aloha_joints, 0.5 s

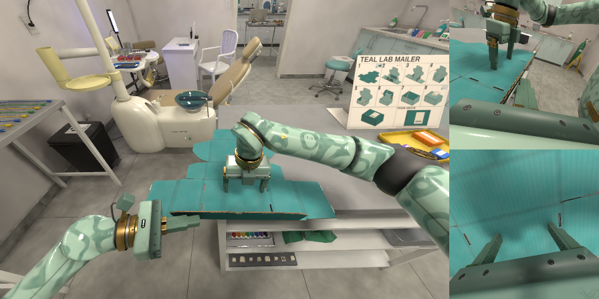R joints 85 22 -80 101 -144 119 38, 470 -58 868, 0 0 -100, -1 -100 0, 95. L joints 1 40 -16 135 -104 53 -67, 353 71 904, 24 -95 -19, -97 -25 0, 0. Torso joints 254. Base. Head 0 43. Camera 183 0 1293, 73 0 -68, 0 -100 0
[0.016, 0.692, -0.287, 2.353, -1.815, 0.930, -1.169, 0.00, 1.485, 0.384, -1.404, 1.768, -2.516, 2.069, 0.658, 0.87, 0.254, 0.000, 0.000, 0.000, 0.002, 0.751]

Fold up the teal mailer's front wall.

[0.438, 0.712, -0.468, 2.169, -1.962, 1.148, -1.008, 0.00, 1.475, 0.378, -1.418, 1.760, -2.525, 2.062, 0.660, 0.87, 0.253, 0.000, 0.000, 0.000, 0.002, 0.751]
